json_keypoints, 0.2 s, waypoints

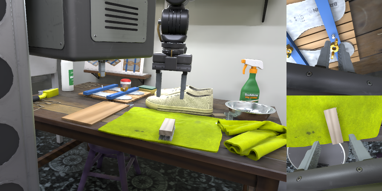R 367 -68 134, 0 0 -100, 43 -90 0, 60. L 580 501 106, 0 0 -100, 33 94 0, 17. Base. Camera -210 -432 291, 75 61 -24, 64 -77 4
{"right": {"points": [366.5, -68.4, 254.5, 349.7, -32.2, 134.4, 384.4, -104.2, 134.5]}, "left": {"points": [579.9, 501.3, 226.0, 586.3, 518.8, 106.0, 574.1, 484.1, 105.9]}, "base": [0.0, 0.0, 0.000]}

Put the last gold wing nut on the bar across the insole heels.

{"right": {"points": [366.3, -68.6, 254.3, 349.5, -32.4, 134.3, 384.2, -104.4, 134.4]}, "left": {"points": [580.0, 501.1, 226.1, 583.6, 510.7, 106.1, 577.0, 491.8, 106.0]}, "base": [0.1, 0.0, 0.000]}
